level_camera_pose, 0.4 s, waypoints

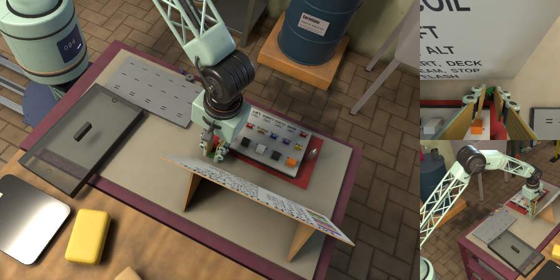R 81 904 472, 0 100 0, -84 0 55, 23. Base. Camera 1800, 7 87 49, 100 -8 0
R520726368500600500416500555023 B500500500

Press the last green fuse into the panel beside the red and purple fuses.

R510725372500600500410500544020
